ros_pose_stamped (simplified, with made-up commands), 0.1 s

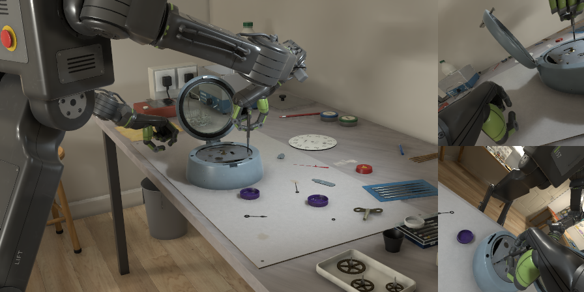R 457 -204 124, -7 11 -99, -85 52 12, 0, tips 18 36 106, 19 53 108, 6 45 62, -10 43 56, -22 42 51. L 450 78 26, 22 -29 -93, -91 29 -31, 3, tips 17 -34 107, 18 -60 107, 6 -43 74, -10 -40 66, -21 -39 59. Base. Camera -620 -997 554, 73 60 -33, 62 -78 -4
right_pose: {position: {x: 0.4567, y: -0.2041, z: 0.1243}, orientation: {x: 0.487, y: -0.871, z: -0.065, w: 0.004}}
right_gripper: {position: 0.0000}
right_thumb: {thumb_x: 0.0177, thumb_y: 0.0358, thumb_z: 0.1061}
right_index: {index_x: 0.0189, index_y: 0.0532, index_z: 0.1082}
right_middle: {middle_x: 0.0065, middle_y: 0.0453, middle_z: 0.0620}
right_ring: {ring_x: -0.0098, ring_y: 0.0431, ring_z: 0.0556}
right_little: {little_x: -0.0218, little_y: 0.0420, little_z: 0.0509}
left_pose: {position: {x: 0.4499, y: 0.0782, z: 0.0257}, orientation: {x: -0.566, y: 0.803, z: -0.187, w: 0.007}}
left_gripper: {position: 0.0026}
left_thumb: {thumb_x: 0.0174, thumb_y: -0.0339, thumb_z: 0.1066}
left_index: {index_x: 0.0183, index_y: -0.0596, index_z: 0.1074}
left_middle: {middle_x: 0.0061, middle_y: -0.0434, middle_z: 0.0742}
left_ring: {ring_x: -0.0100, ring_y: -0.0402, ring_z: 0.0662}
left_little: {little_x: -0.0214, little_y: -0.0393, little_z: 0.0594}
base: {forward: 0.0000, left: 0.0000, turn_left: 0.000}

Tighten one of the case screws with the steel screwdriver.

right_pose: {position: {x: 0.4564, y: -0.2048, z: 0.1252}, orientation: {x: 0.596, y: -0.800, z: -0.061, w: 0.016}}
right_thumb: {thumb_x: 0.0197, thumb_y: 0.0478, thumb_z: 0.1000}
right_index: {index_x: 0.0218, index_y: 0.0412, index_z: 0.1002}
right_middle: {middle_x: 0.0064, middle_y: 0.0453, middle_z: 0.0620}
right_ring: {ring_x: -0.0099, ring_y: 0.0432, ring_z: 0.0552}
right_little: {little_x: -0.0214, little_y: 0.0421, little_z: 0.0510}
left_pose: {position: {x: 0.4499, y: 0.0785, z: 0.0256}, orientation: {x: -0.566, y: 0.803, z: -0.187, w: 0.007}}
left_gripper: {position: 0.0029}
left_thumb: {thumb_x: 0.0173, thumb_y: -0.0337, thumb_z: 0.1067}
left_index: {index_x: 0.0182, index_y: -0.0598, index_z: 0.1075}
left_middle: {middle_x: 0.0060, middle_y: -0.0433, middle_z: 0.0734}
left_little: {little_x: -0.0211, little_y: -0.0393, little_z: 0.0595}
base: {forward: 0.0000, left: 0.0001, turn_left: 0.000}
